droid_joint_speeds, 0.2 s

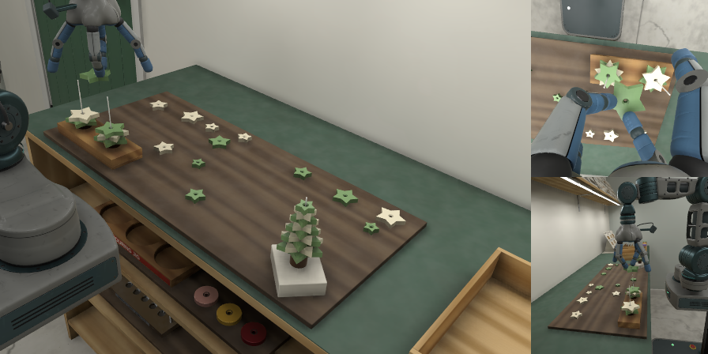R joints -85 69 -7 105 4 82 -39, 355 240 215, 0 -1 -100, 63 78 -1, 19, tips 0 -18 157, 97 0 156, 0 20 158, -98 0 155. Torso joints 564. Base. Camera -202 -710 639, 64 54 -54, 67 -74 6

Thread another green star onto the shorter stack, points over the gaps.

[-0.16, -0.47, 0.39, -0.22, 0.00, -0.16, 0.53, 0.98, 0.000, 0.000, 0.000, 0.000, 0.000, 0.000, 0.000, 0.000, 0.000, 0.000, 0.000, 0.000, -0.001, 0.000, 0.000, 0.00]
